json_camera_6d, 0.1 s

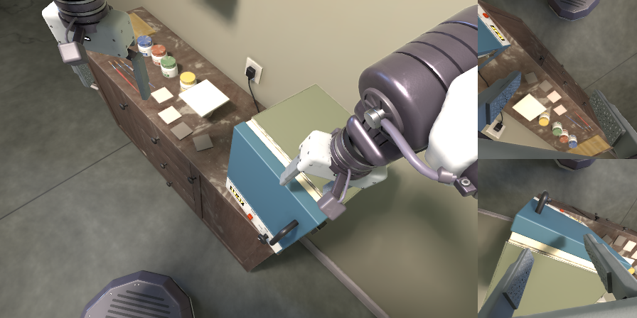R 124 48 452, -20 40 89, -96 -26 -9, 74. L -235 -142 470, -11 50 86, -97 -22 1, 104. Camera 798, 11 -50 -86
{"right": {"position": [0.124, 0.048, 0.452], "rotation": [-0.198, 0.875, -0.441, -0.960, -0.264, -0.093], "gripper": 0.074}, "left": {"position": [-0.235, -0.142, 0.470], "rotation": [-0.194, 0.834, -0.516, -0.975, -0.223, 0.005], "gripper": 0.104}}

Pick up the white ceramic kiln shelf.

{"right": {"position": [0.120, 0.007, 0.449], "rotation": [-0.233, 0.912, -0.337, -0.927, -0.313, -0.207], "gripper": 0.036}, "left": {"position": [-0.235, -0.142, 0.469], "rotation": [-0.194, 0.835, -0.515, -0.975, -0.222, 0.006], "gripper": 0.104}}
